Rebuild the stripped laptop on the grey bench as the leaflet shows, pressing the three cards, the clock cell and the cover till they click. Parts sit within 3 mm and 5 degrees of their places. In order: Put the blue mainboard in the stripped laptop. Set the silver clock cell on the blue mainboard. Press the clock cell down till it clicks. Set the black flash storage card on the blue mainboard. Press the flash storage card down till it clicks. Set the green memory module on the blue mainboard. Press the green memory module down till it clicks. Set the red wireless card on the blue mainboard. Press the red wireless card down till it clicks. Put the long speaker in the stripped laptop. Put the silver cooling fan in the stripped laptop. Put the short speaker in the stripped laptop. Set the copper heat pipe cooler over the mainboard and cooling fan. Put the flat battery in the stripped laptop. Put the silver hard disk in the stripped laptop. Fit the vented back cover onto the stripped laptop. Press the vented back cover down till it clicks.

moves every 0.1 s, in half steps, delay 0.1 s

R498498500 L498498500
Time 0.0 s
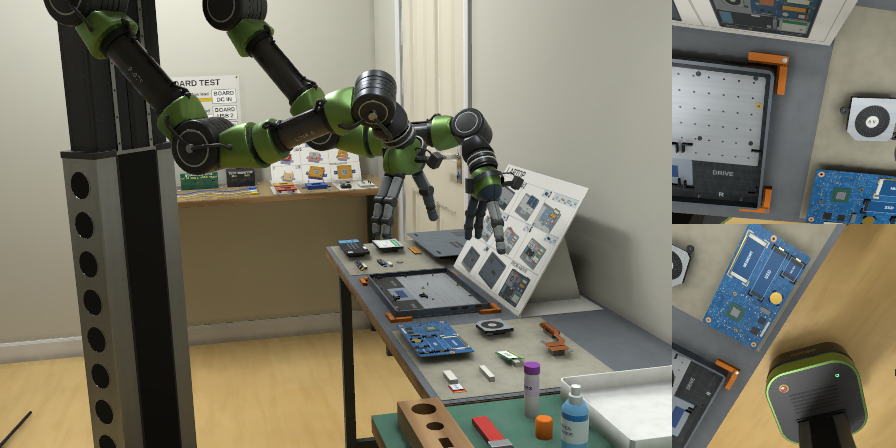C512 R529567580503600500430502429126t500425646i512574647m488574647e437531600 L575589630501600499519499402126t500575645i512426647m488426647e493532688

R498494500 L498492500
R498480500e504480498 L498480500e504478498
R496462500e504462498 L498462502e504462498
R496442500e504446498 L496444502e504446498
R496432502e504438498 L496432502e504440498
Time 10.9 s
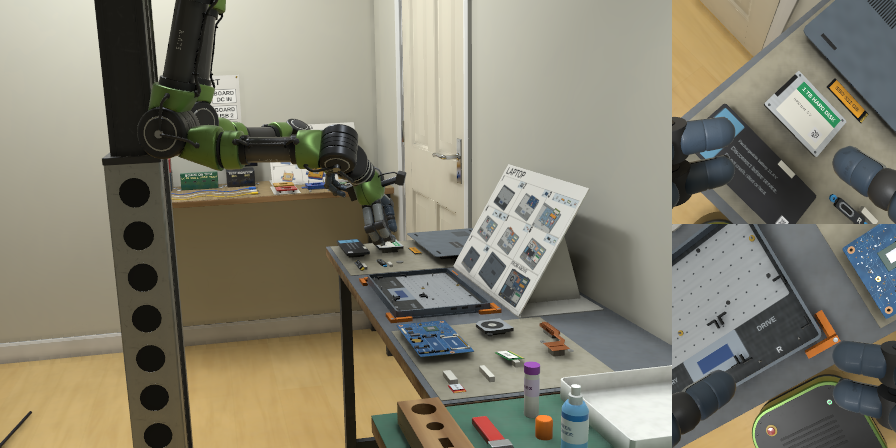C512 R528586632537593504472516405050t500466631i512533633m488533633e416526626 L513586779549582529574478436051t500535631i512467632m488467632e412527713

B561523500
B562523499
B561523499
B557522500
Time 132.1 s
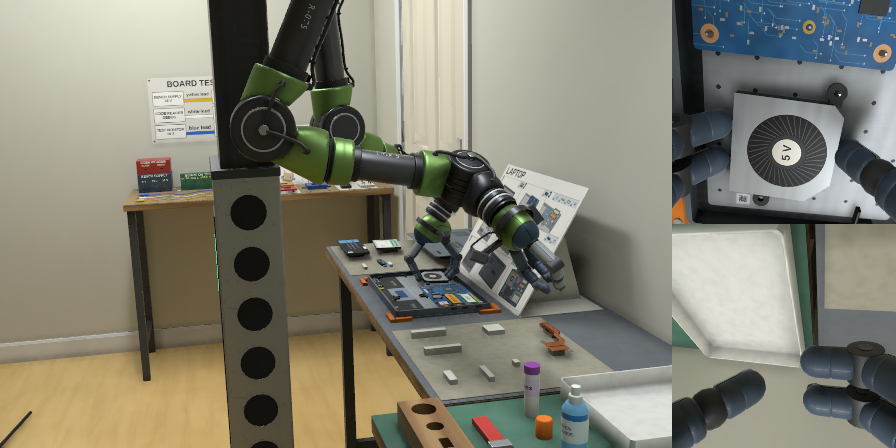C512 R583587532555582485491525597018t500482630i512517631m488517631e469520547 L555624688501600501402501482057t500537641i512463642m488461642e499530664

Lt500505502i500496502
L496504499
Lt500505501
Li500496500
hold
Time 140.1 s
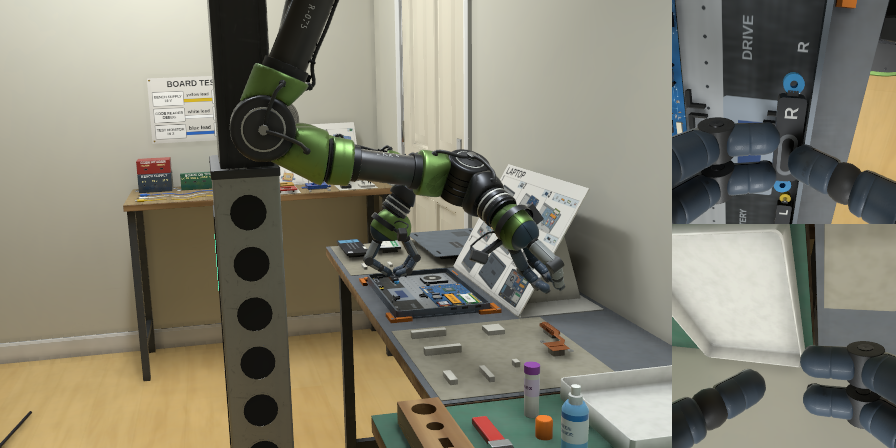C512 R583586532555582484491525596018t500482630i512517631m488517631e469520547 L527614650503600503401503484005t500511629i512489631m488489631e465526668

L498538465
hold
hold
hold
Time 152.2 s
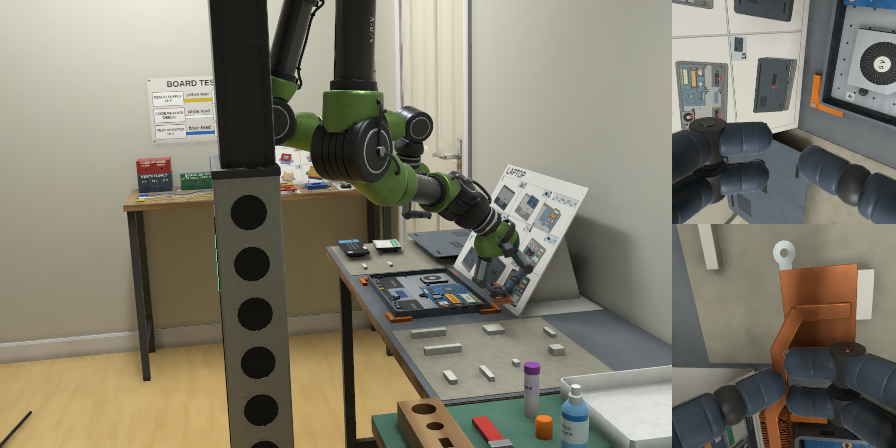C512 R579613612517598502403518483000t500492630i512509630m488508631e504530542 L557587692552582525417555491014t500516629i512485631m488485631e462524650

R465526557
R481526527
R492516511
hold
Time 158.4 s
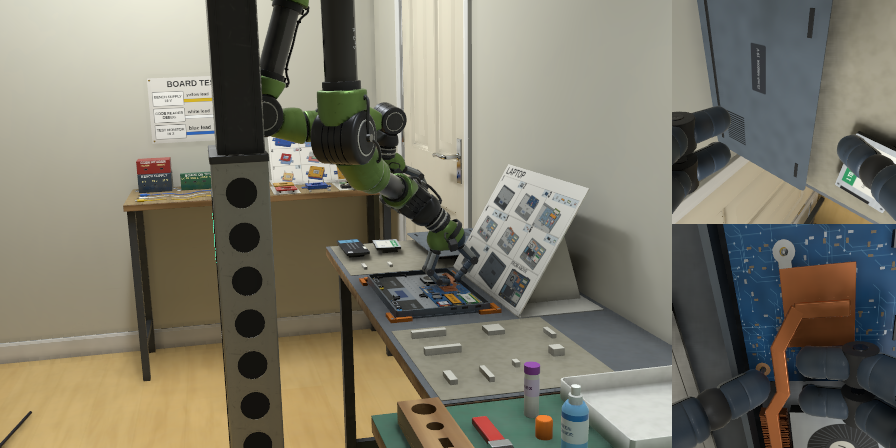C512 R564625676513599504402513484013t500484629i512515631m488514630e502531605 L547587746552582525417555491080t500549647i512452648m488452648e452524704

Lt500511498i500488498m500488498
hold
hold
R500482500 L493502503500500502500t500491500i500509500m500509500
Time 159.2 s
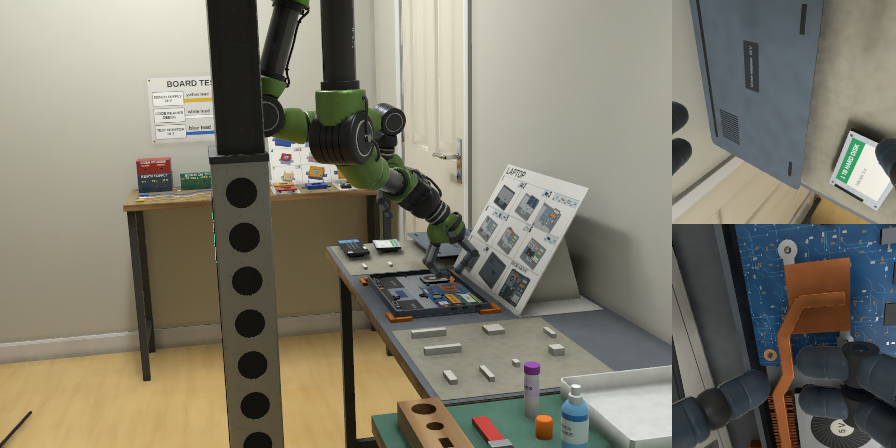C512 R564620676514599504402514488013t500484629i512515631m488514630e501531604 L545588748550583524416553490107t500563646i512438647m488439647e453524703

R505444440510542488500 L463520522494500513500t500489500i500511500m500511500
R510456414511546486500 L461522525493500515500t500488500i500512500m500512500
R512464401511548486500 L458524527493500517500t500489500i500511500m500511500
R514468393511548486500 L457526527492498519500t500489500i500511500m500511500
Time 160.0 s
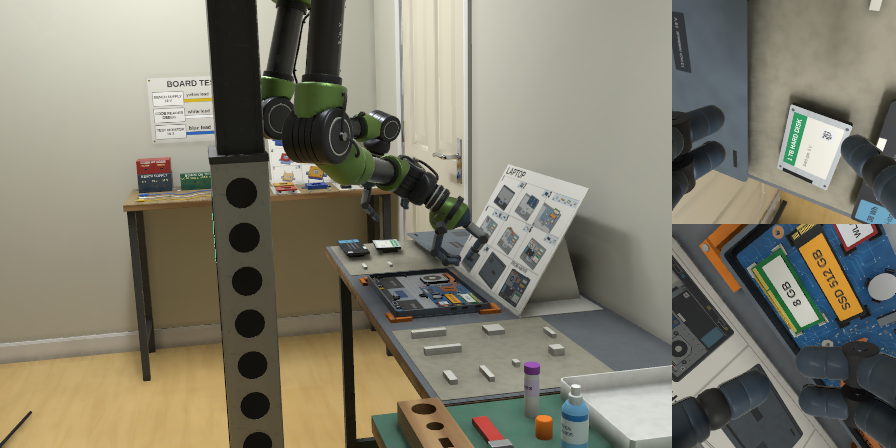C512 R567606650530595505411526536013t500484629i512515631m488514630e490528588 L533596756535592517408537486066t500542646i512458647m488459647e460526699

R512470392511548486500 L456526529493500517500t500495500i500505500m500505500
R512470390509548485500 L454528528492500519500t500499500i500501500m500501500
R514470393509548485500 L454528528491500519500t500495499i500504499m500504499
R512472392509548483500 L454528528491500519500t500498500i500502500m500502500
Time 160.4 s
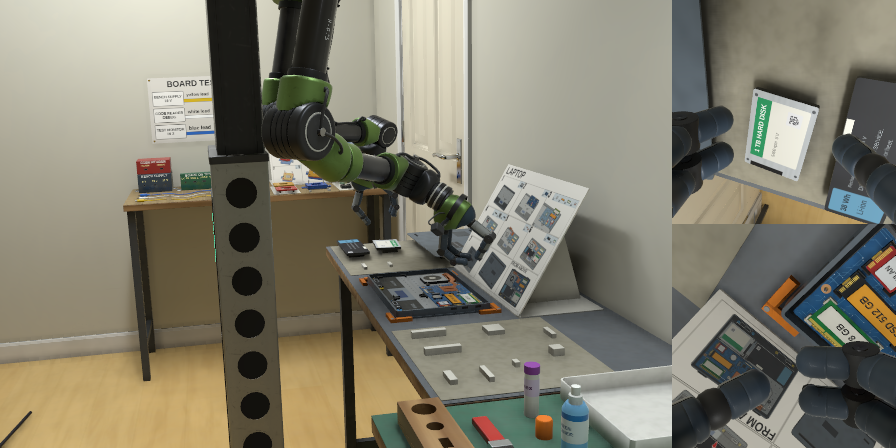C512 R569601633538592502425530559013t500484629i512515631m488515630e482525583 L526600760526596512405528485058t500537646i512463647m488463647e465527698

R514472393511548484500 L456528529491500519500t500495499i500504499m500504499
R512472392511548484500 L456526531492500519500t500501500i500501500m500501500
R514470393511548486500 L456526531492498519500
R514470393511548486500 L456526529493498517500m500499500
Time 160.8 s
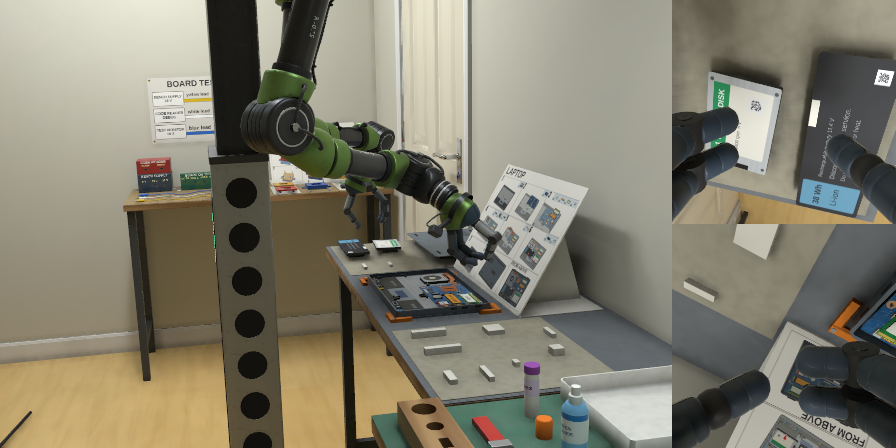C512 R571597616546589497446531578013t500484629i512515631m488515630e472522584 L519605765517598508403518484052t500534645i512466646m488466646e470528700

R514470393509548485500 L458526527493498517500
R512470392509548485500 L461524525493500515500
R514470393509548485500 L465522524493500515500
R513470395511546486500 L470518519494500513500
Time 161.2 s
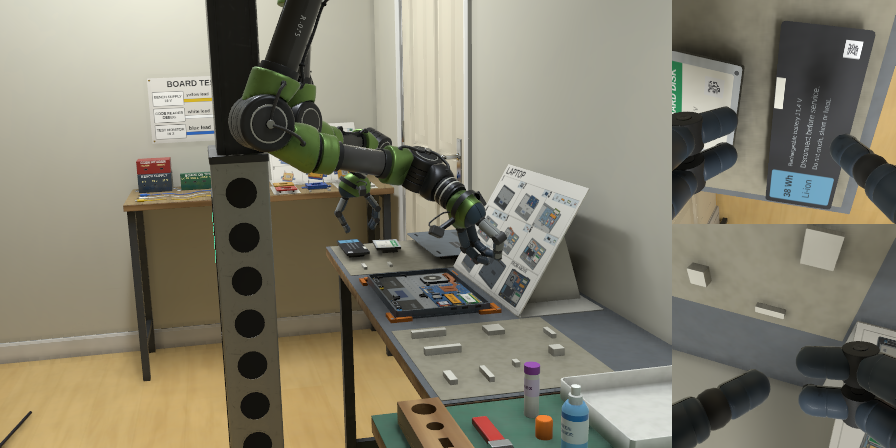C512 R574592599550586489470529591013t500484629i512515631m488515630e464521591 L512609769508600504402509483054t500536645i512465646m488465646e474529703

R512472399509544485500 L475516516494500511500
R510476414508538487500 L479512513
R508482432506530491500 L484510511497500506500
R504488456503520494500 L489506506
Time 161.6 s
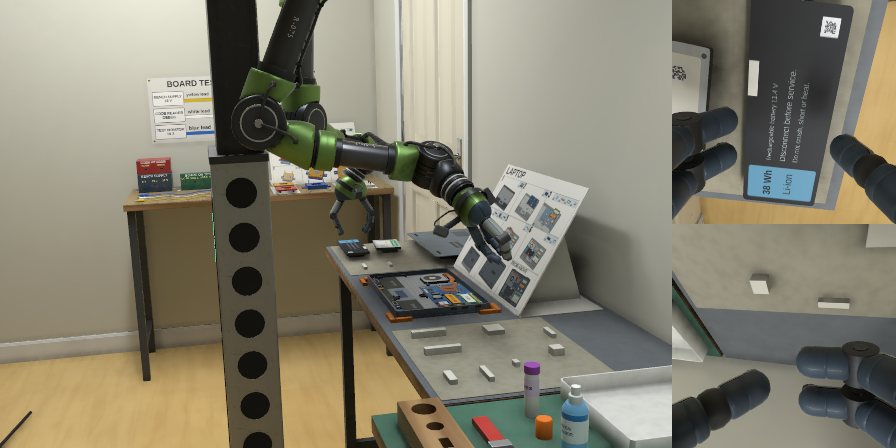C512 R575588584553583482493525597013t500484629i512515631m488515630e462521603 L508611771503600500402503483054t500536645i512465646m488465646e477530706

hold
L496500499500500502500
hold
R500500500
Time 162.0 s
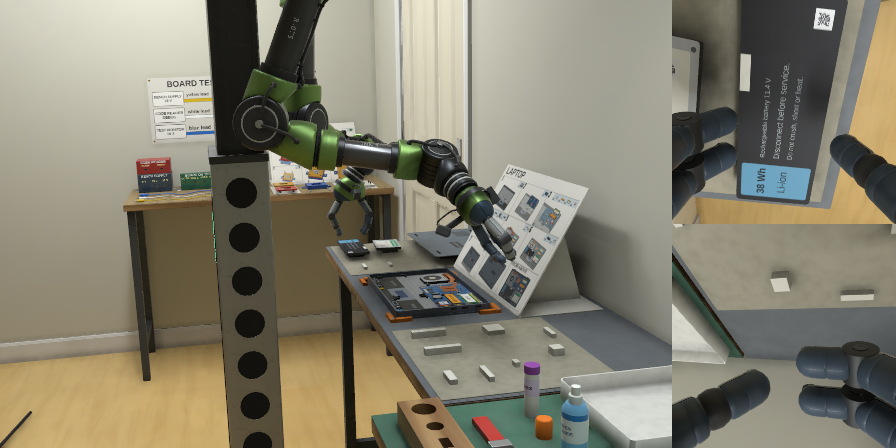C512 R576587579553582480500524597013t500484629i512515631m488515630e463522606 L507612772501600500402501483054t500536645i512465646m488465646e478530707

hold
L500502500
L502516500500502500500
L504530499
L504540499
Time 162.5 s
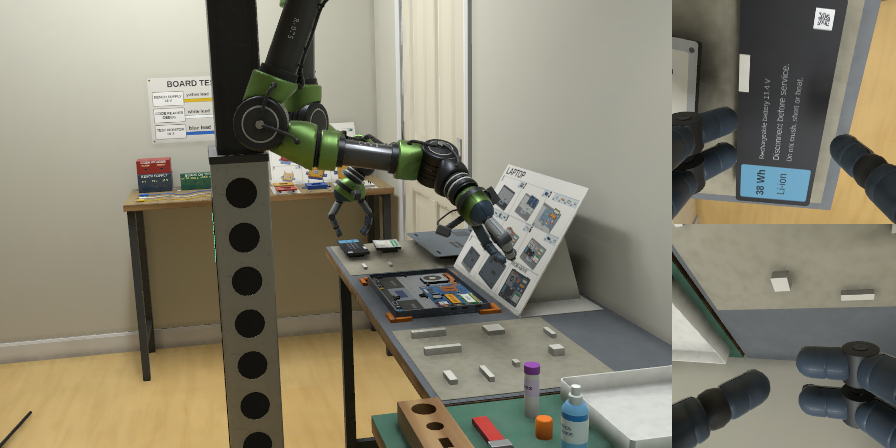C512 R576587580553582480500524597013t500484629i512515631m488515630e463522606 L507613772501600500401501483054t500536645i512465646m488465646e478530707

L504540499
L502534500
L500528500
hold
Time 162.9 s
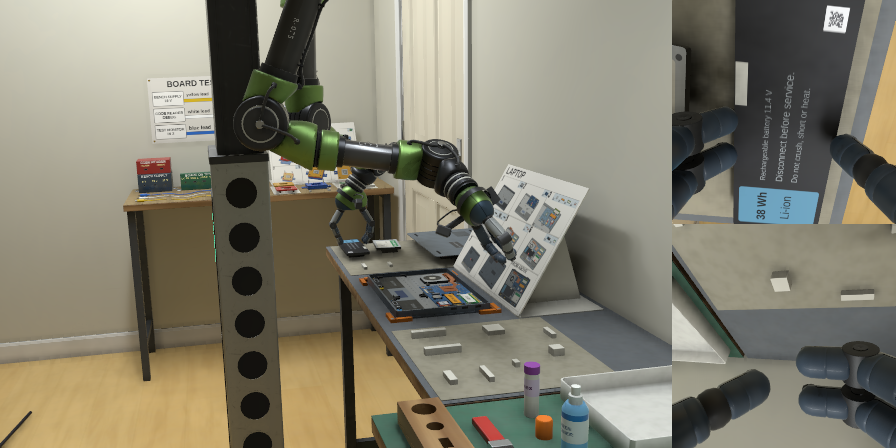C512 R576587580553582480500524597013t500484629i512515631m488515630e463522606 L508619772501600500401501484054t500536645i512465646m488465646e480530709

hold
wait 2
Lt500496500i500504500m500504500
Lt500495500i500505500m500510500
L500504500
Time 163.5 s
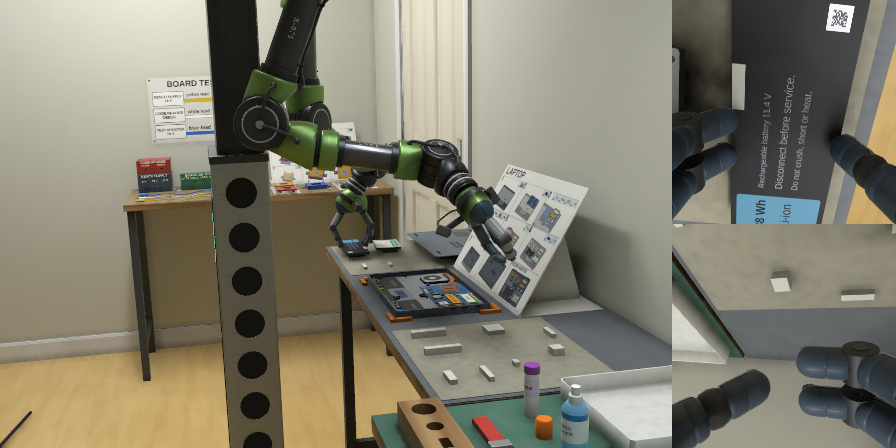C512 R576587580553582480500524597013t500484629i512515631m488515630e463522606 L508620772501600500401501483053t500535645i512466646m488465646e480530710

Lt500495500i500505500m500505500
Lt500495500i500505500m500499500
Li500500501m500499500
Lt500497500i500502500m500502500
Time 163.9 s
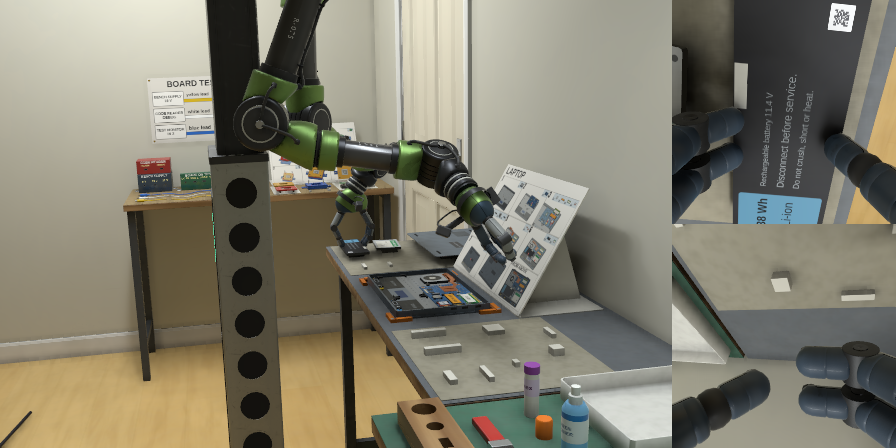C512 R576587579553582480500524597013t500484629i512515631m488515630e463522606 L508620772501600500401501483047t500532645i512468647m488468647e480530710

Lt500491498i500507499m500508499
Lt500485496i500512497m500513497
Lt500483495i500514497m500514497
L498506498
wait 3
L502482490
L504460476
L514452444
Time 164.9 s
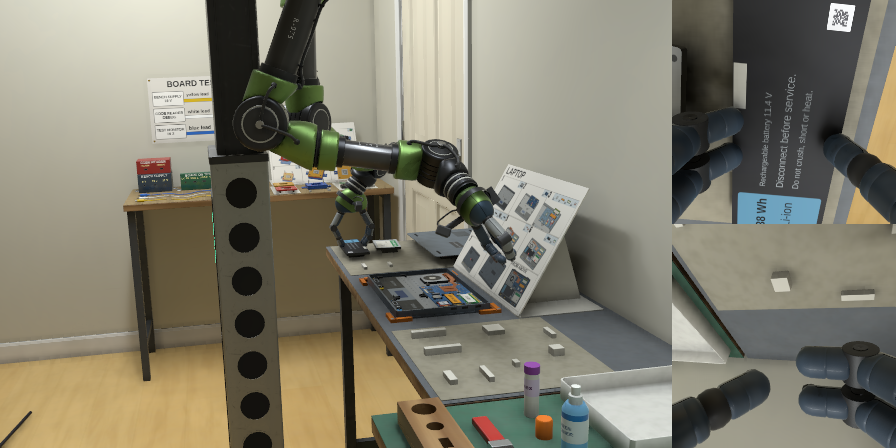C512 R576587580553582480500524597013t500484629i512515631m488515630e463522606 L508620772501600500401501483047t500532645i512468647m488468647e480530710

L525458407
L533474376
L537486362
L538494357501500496500
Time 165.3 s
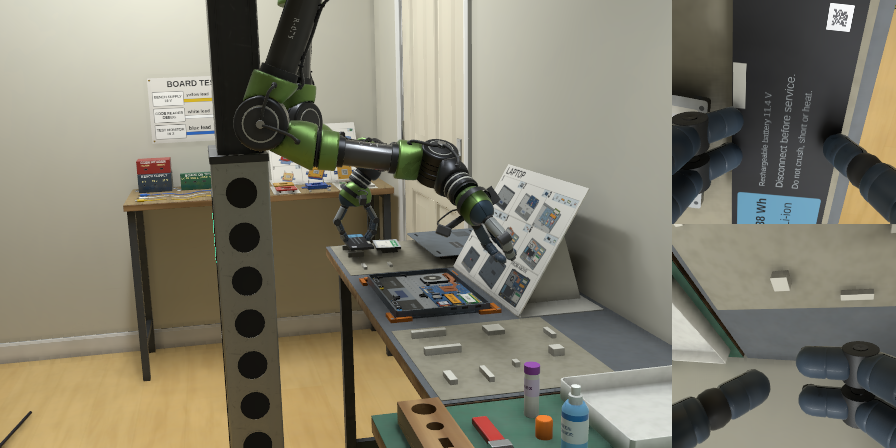C512 R576587580553582479500524597013t500484629i512515631m488515630e463522606 L511614760501600500401501483047t500532645i512468647m488468647e473529704

L540498357501502494500
L538500357501500492500
L538500357500500490500
L537498354498498491500
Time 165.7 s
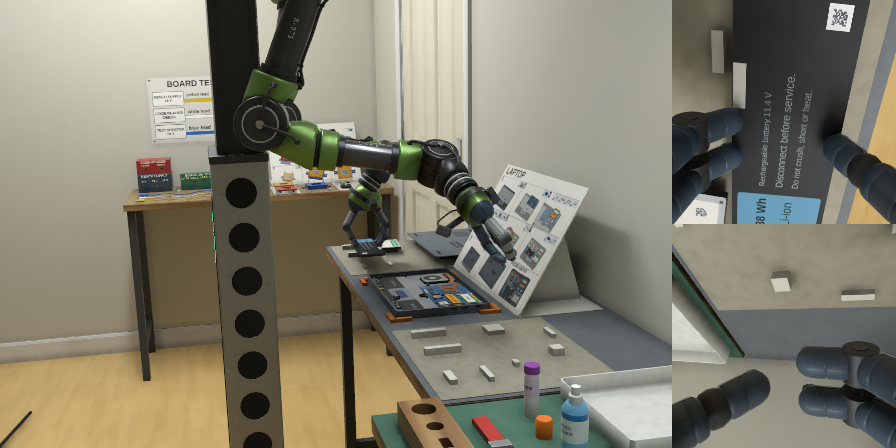C512 R576587579553582479500524597013t500484629i512515631m488515630e463522606 L518613738502600502401503484047t500532645i512468647m488468647e461527705

L539498355495498495500
L539498353494498501500
L541500353495498505500
L541500353495500507500
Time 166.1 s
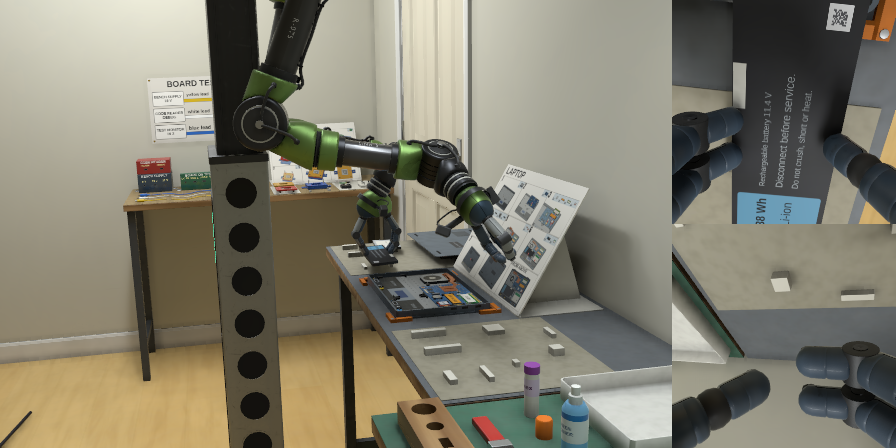C512 R576587580553582479500524597013t500484629i512515631m488515630e463522606 L524613716505600502402506483047t500532645i512468647m488468647e457527715

L541500353496500509500
L539498355
L537500362
L528510391
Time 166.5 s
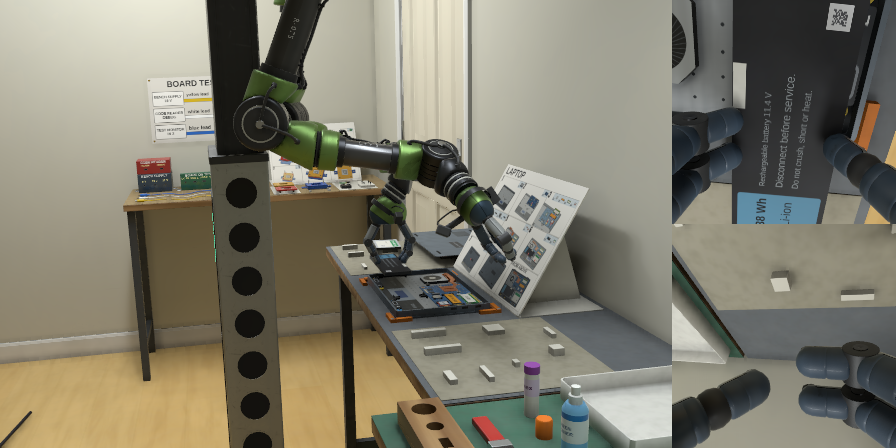C512 R576587580553582479500524597013t500484629i512515631m488515630e463522606 L530613693501600502401502483047t500532645i512468647m488468647e469529721

L520522422
L510522457
hold
hold
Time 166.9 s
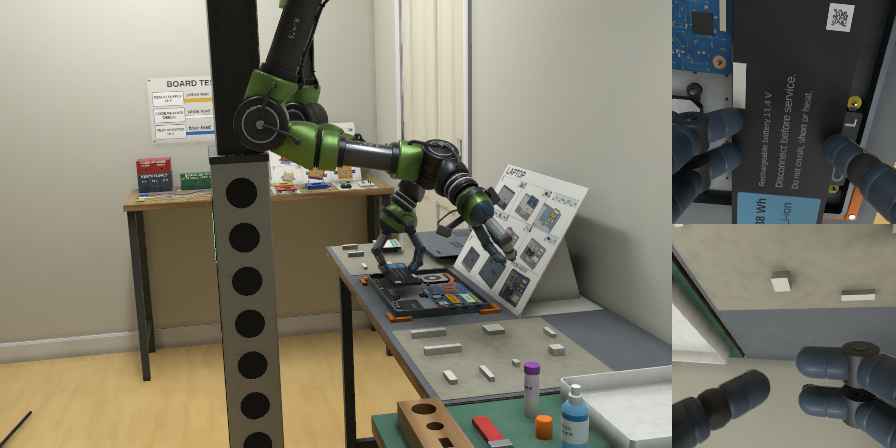C512 R576587579553582480500524597013t500484629i512515631m488515630e463522606 L533616679500600501401501483047t500532645i512468647m488468647e479530719

hold
hold
L500510498
R498500500 L500522498498500498500
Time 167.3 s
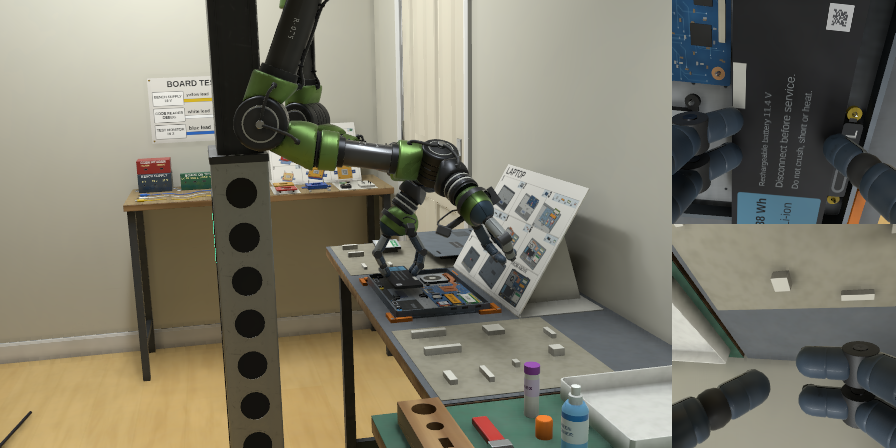C512 R576587580553582480500524597013t500484629i512515631m488515630e463522606 L533617678500600501401500483047t500532645i512468647m488468647e479530718

L500528498
L498526500
hold
L498508500
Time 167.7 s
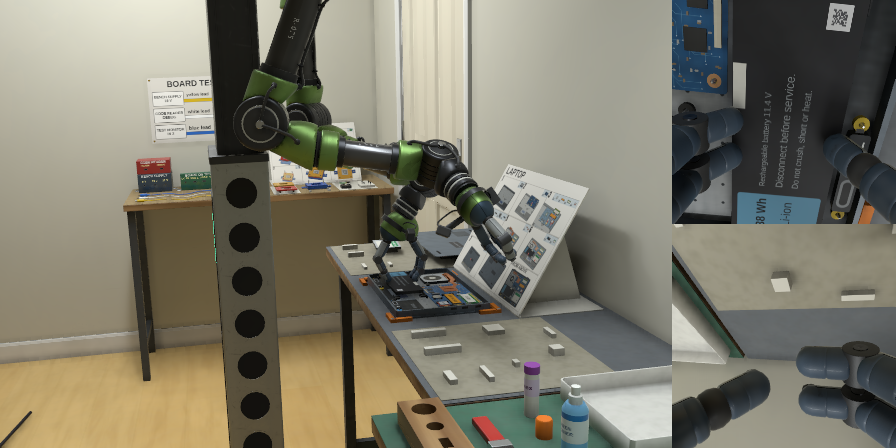C512 R576587579553582480500524597013t500484629i512515631m488515630e463522606 L534620678501600500401501483047t500532645i512468647m488468647e480531718

hold
hold
hold
Lt500484496
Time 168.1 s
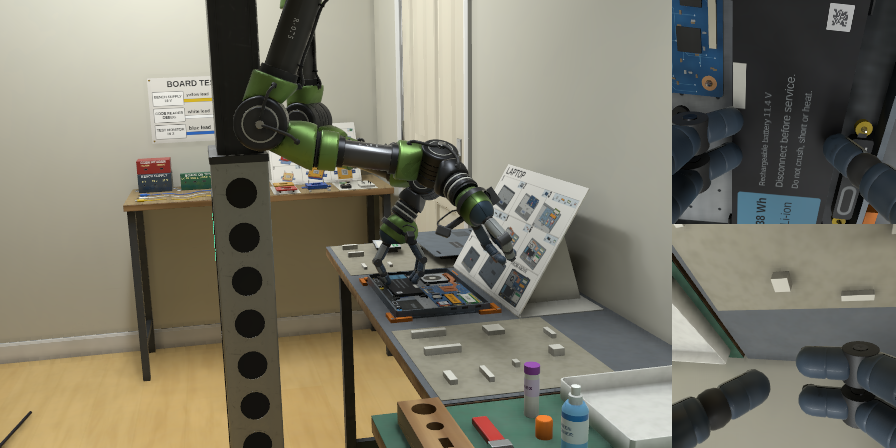C512 R576587579553582480500524597013t500484629i512515631m488515630e463522606 L534622678501600500401501483047t500532645i512468647m488468647e481531718

Lt500488498i500510498m500510498
Lt500497499i500503499m500503499
Lt500503501i500498500m500498500
hold
Lt500504501i500497500m500497500
Lt500502500i500498500m500498500
Li500499500m500499500
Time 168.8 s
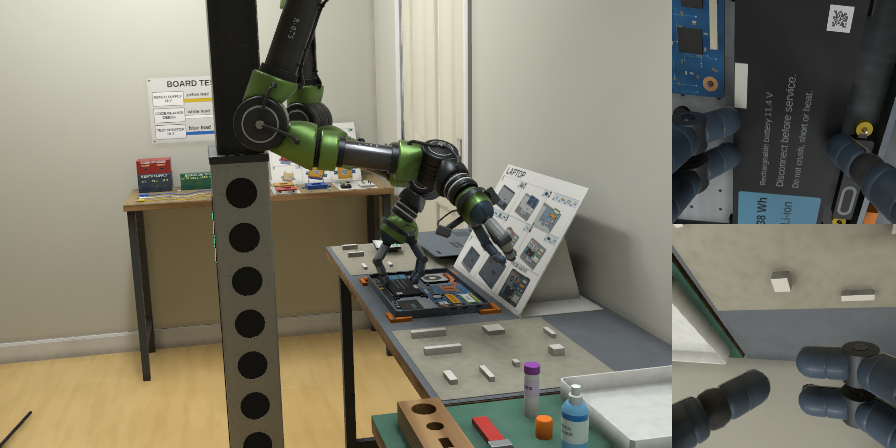C512 R576587579553582480500524597013t500484629i512515631m488515630e463522606 L534621678501600500401501483052t500535646i512466647m488466647e481531718

L498498500
L498496500
L498494500
hold
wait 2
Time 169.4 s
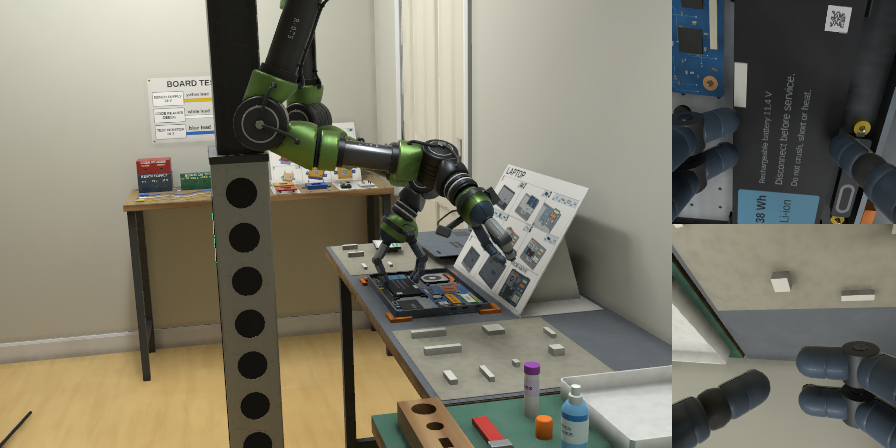C512 R576587579553582480500524597013t500484629i512515631m488515630e463522606 L533621678501600500401501483052t500535646i512466647m488466647e480531718

hold
L499476506503502492500t500503500i500497500m500497500
L497456518505502483500
L495444548509504471500t500502500
L493450582511504463500
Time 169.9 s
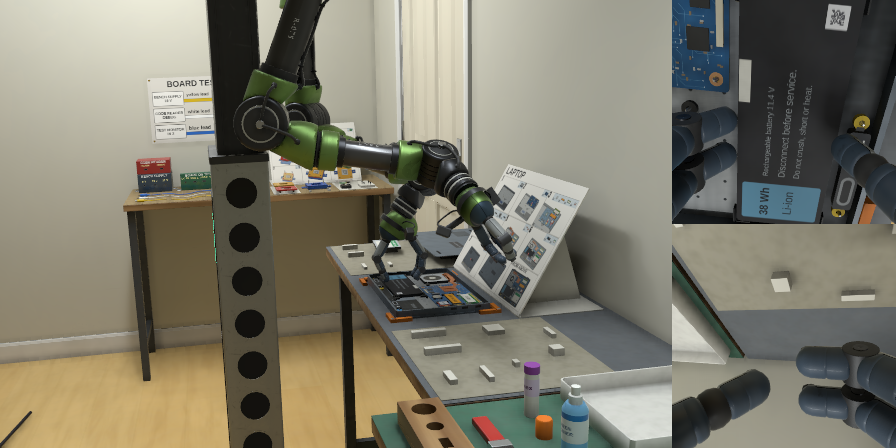C512 R576587579553582480500524597013t500484629i512515631m488515630e463522606 L534618678504600501401504484056t500537646i512464647m488464647e478530719

L491462614511504459500
L492474633512504457500
L491482641512504457500
L492486643512504455500
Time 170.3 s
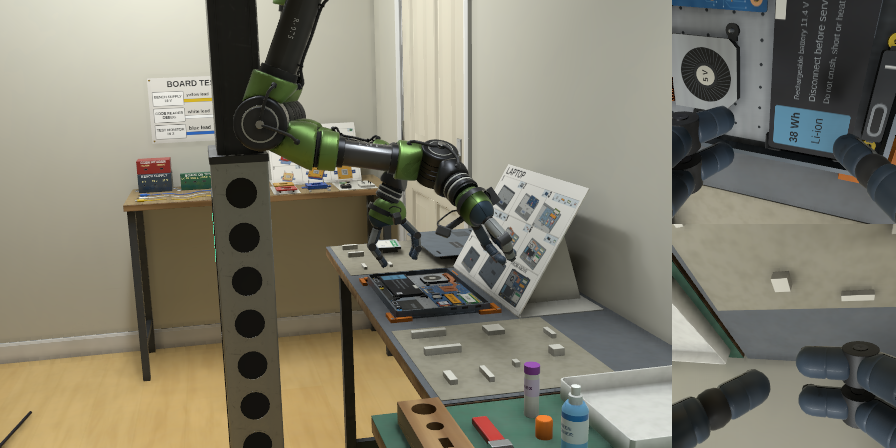C512 R576587579553582480500524597013t500484629i512515631m488515630e463522606 L533612693524597505404525486058t500538646i512463647m488463647e462527726

L492490645512504455500
L492492645514502458500
L492494645515502472500
L494496645516500491500
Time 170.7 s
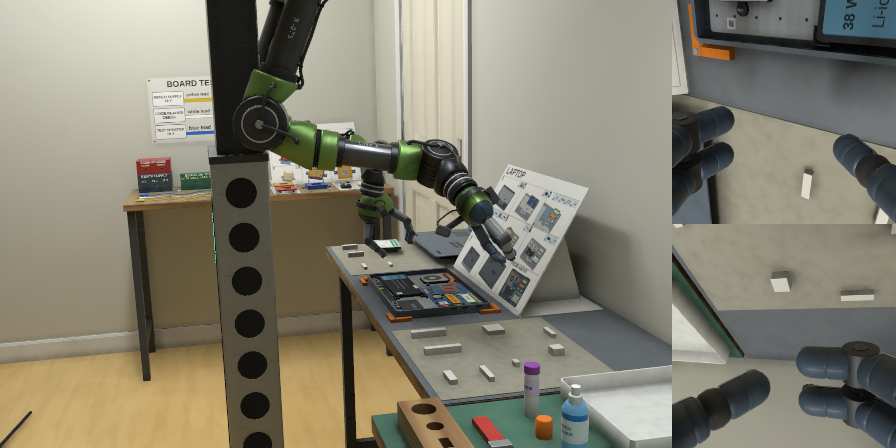C512 R576587580553582480500524597013t500484629i512515631m488515630e463522606 L533610716546588509412547490058t500538646i512463647m488463647e443521719

L496500646516500513500
L500504646513498529500
L502506647507500540500
L502508647500500547500
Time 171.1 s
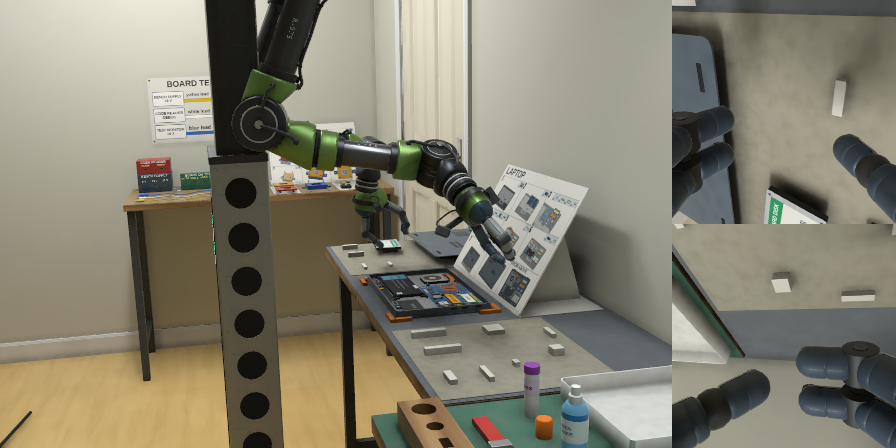C512 R576587579553582480500524597013t500484629i512515631m488515630e463522606 L533609738546587515412547494058t500538646i512463647m488463647e448522702

L501510640491502547500
L500508632487502548500
L501508618482504545500
L502506602480502543500
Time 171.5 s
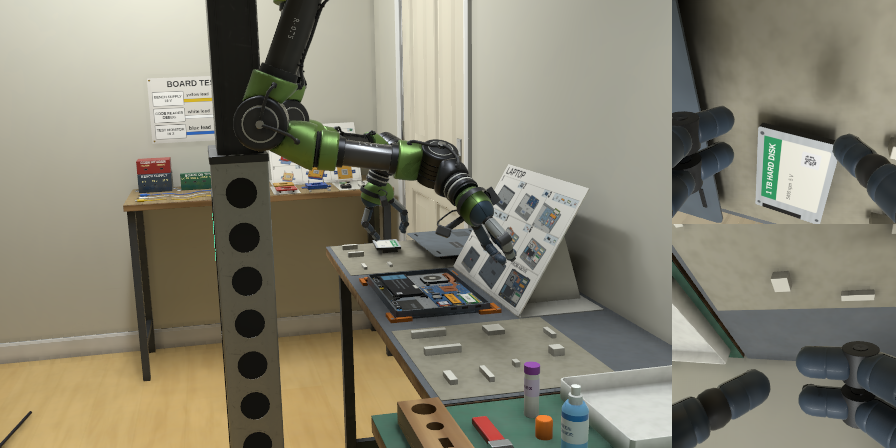C512 R576587580553582480500524597013t500484629i512515631m488515630e463522606 L533611760524596513403525494058t500538646i512463647m488463647e469529705

L502504580479502535500
L501500559483500527500
L502498535
L499498518494500509500
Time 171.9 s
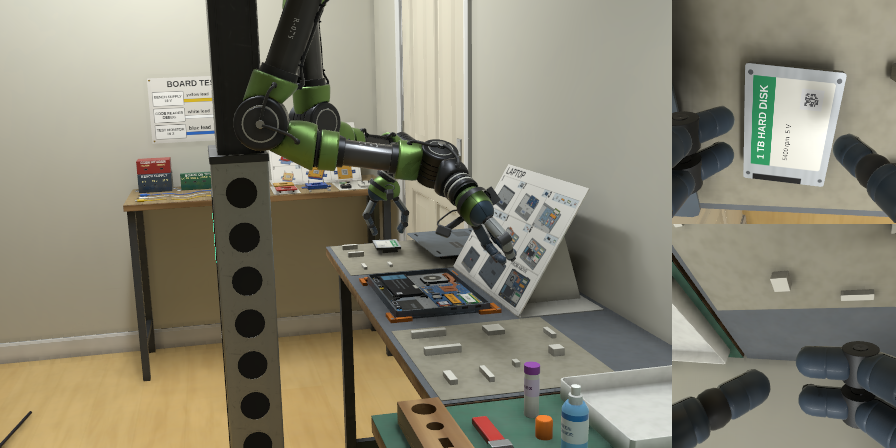C512 R576587580553582480500524597013t500484629i512515631m488515630e463522606 L533612773505600502400505494058t500538646i512463647m488463647e486531718

hold
hold
hold
hold
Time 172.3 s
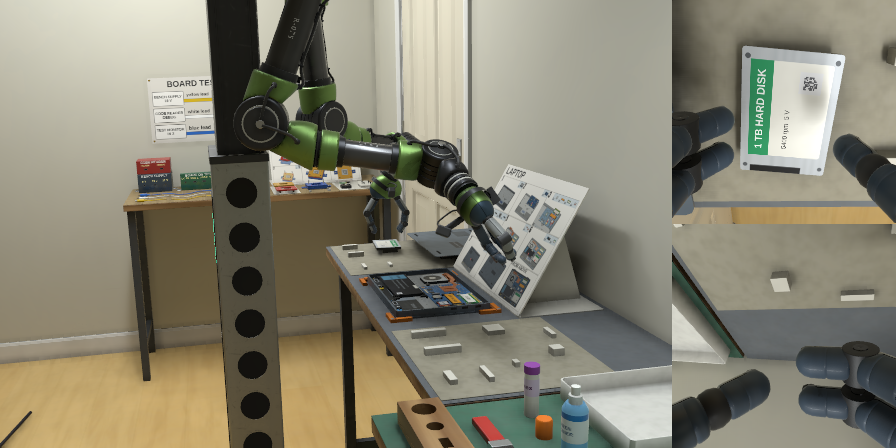C512 R576587580553582479500524597013t500484629i512515631m488515630e463522606 L533612776501600500400501494058t500538646i512463647m488463647e490530721

L498514498
L498530498502500500500
L498540498
L498540498
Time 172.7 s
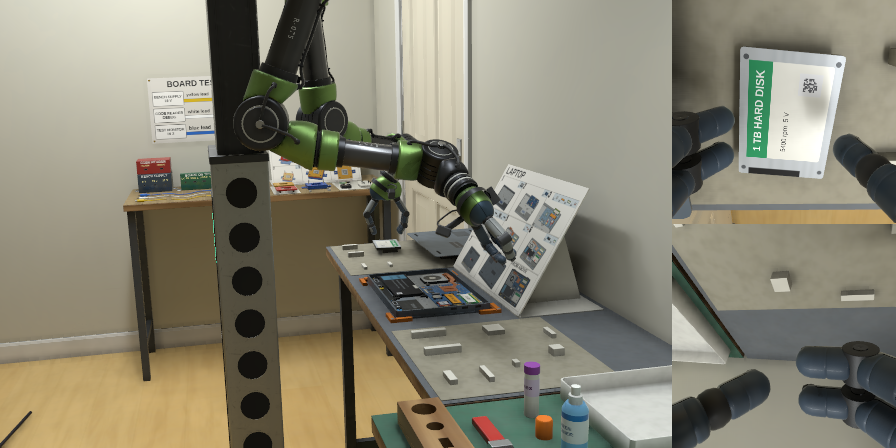C512 R576587580553582479500524597013t500484629i512515631m488515630e463522606 L533614776501600500400501494058t500538646i512463647m488463647e490530721

L498532500
L498526500
hold
hold
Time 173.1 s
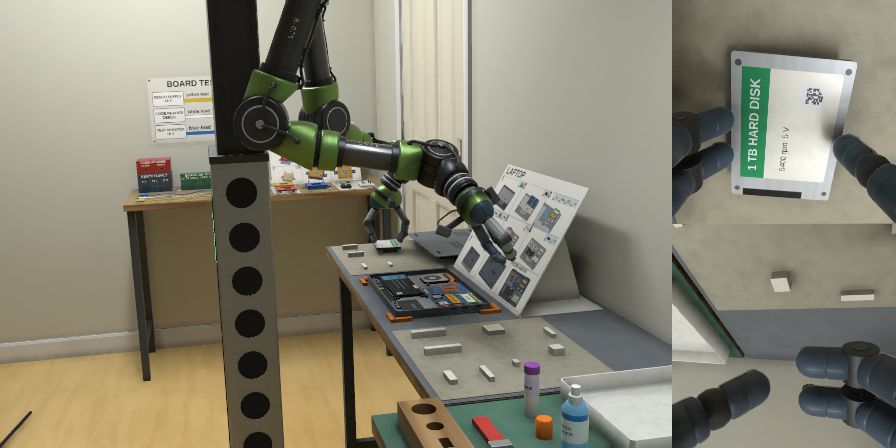C512 R576587580553582479500524597013t500484629i512515631m488515630e463522606 L533619776500600500400500494058t500538646i512463647m488463647e492530723

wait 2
L498502500t500496500i500504500m500504500
L498504500t500495500i500505500m500505500
Lt500495500
Lt500495500i500505500m500505500
Lt500495500i500505500m500505500
Lt500495500i500505500m500505500
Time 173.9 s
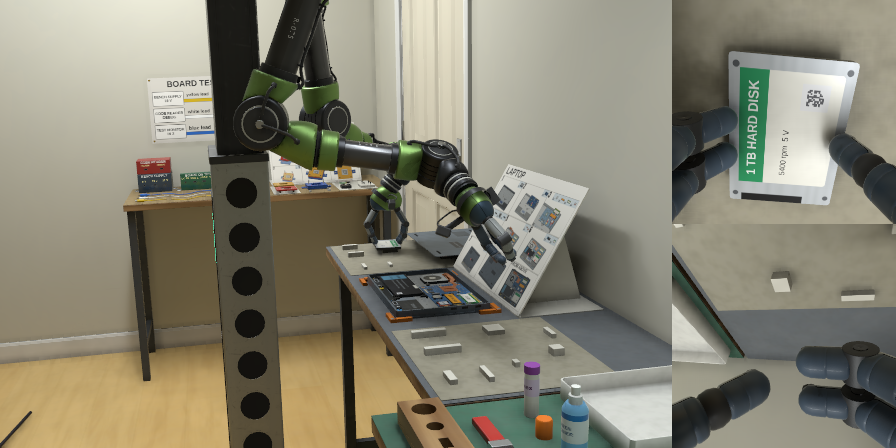C512 R576587579553582480500524597013t500484629i512515631m488515630e463522606 L533620776500600501400500494051t500535646i512466647m488466647e492530723

Lt500498500i500505500m500501500
Lt500497499i500502499m500502499
Lt500490498i500507499m500507499
Lt500484496i500512498m500512498
L498500498t500482495i500514497m500514497
L500480490
L500458476500498500500
L503450440
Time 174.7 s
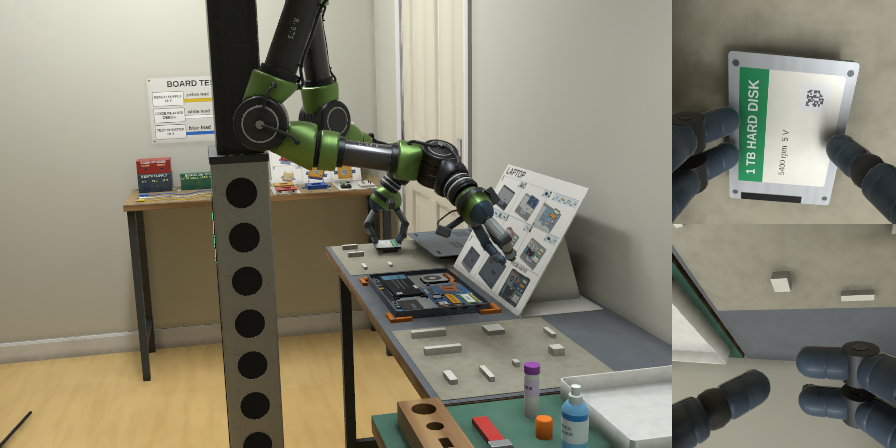C512 R576587580553582480500524597013t500484629i512515631m488515630e463522606 L533620775501600500400501494050t500534645i512466647m488466647e491530723

L504458401
L503476370501498496500
L506488355503498492500
L505496350504498489500
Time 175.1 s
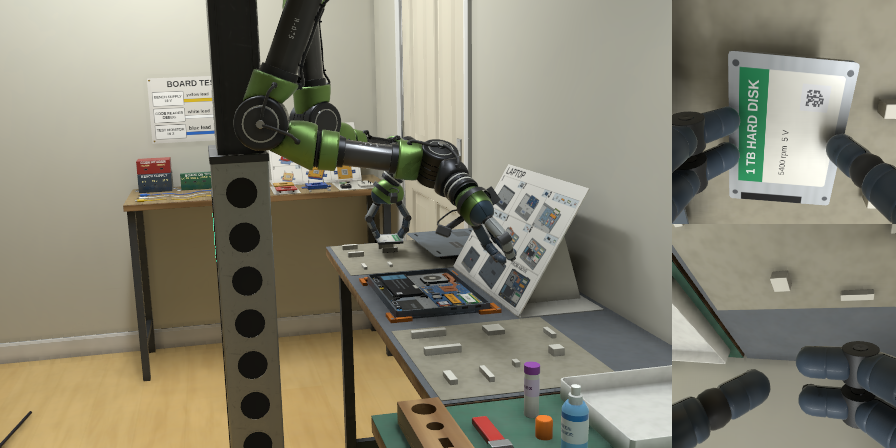C512 R576587580553582479500524597013t500484629i512515631m488515630e463522606 L534613763501600501400501493050t500534645i512466647m488466647e484531716

L505500348502498488500
L505500348500498488500
L505500348498496489500
L505500348495494493500
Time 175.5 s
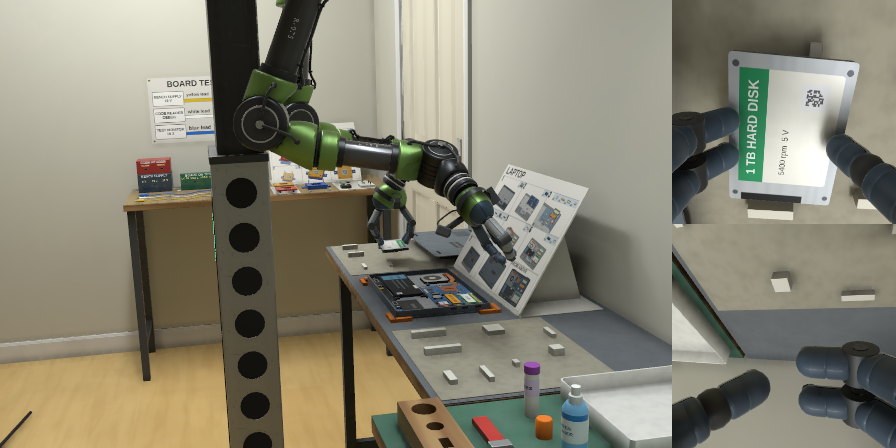C512 R576587579553582479500524597013t500484629i512515631m488515630e463522606 L535613740506600504401507492050t500534645i512466647m488466647e472530711

L506500347493494495500
L508500347492494501500
L508500347493494505500
L510500347494496509500
